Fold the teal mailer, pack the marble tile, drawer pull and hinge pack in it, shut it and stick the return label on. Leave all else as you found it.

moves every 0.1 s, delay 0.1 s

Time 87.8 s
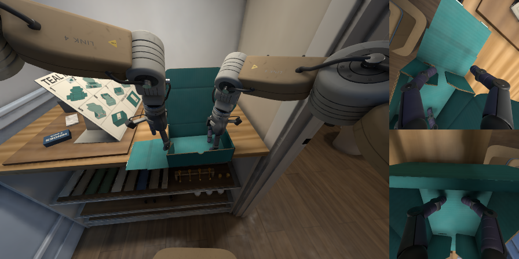C540 R516599342485599502511504401029t500476646i500522646e559519296 L465586336487598516441479578068t500541646i500457646e438500289 E501540

Ri500523505 L476500472512520498500i500503500
L476502470513521499500
L482507469512523503500
Ri500524505 L488516470511522507500
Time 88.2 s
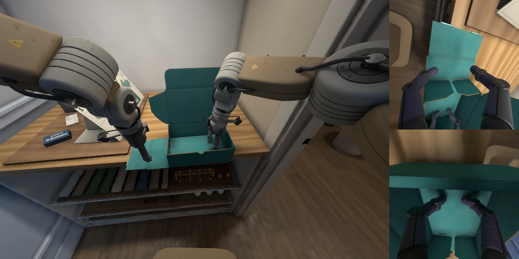C540 R516599342485599502511504401029t500476646i500522646e559519296 L456587326496593537465464587065t500541646i500459647e417494284 E501540

L493528477509516507500e509506508
L495534487507509505500
L497526501504504503500
L498514512
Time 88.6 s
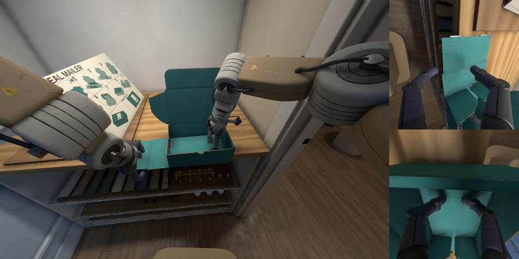C540 R516599343485599502511504401029t500476646i500522646e559520297 L453598319497587549487451586065t500541646i500460647e418497286 E501540

Ri500525505 L498504518e489514507
L498500518e485515506
L499498511e490511504
L500498503501500500500
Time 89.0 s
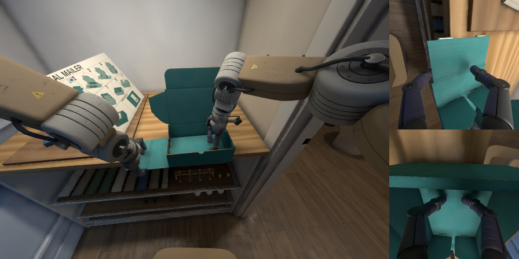C540 R516599343485599502511504401029t500476646i500522646e559519296 L452600326497587549488451586065t500541646i500459647e415503289 E501540

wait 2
Li500501500
Ri500525505
L501499500
L502499500
Ri500526505
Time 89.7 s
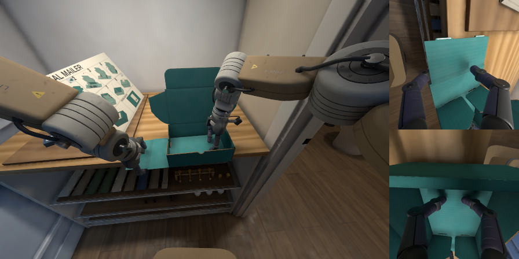C540 R516599343485599502511504401029t500476646i500522646e559519296 L452600326497587550488450586065t500541646i500459646e415503290 E501540

hold
hold
L497486498501500505500
L493474497503500509500i500502500
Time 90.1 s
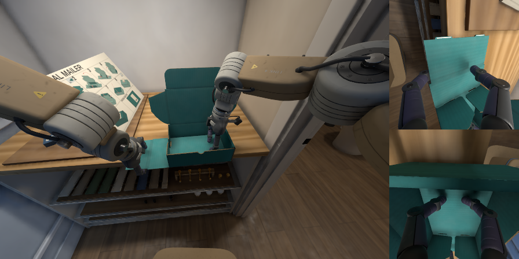C540 R516599343485599502511504401029t500476646i500522646e559519296 L452600326497587550488450586065t500541646i500460647e415503290 E501540

L492468497505500508500
L493467497505500504500
L496466498505500502500
L499465498505500501500
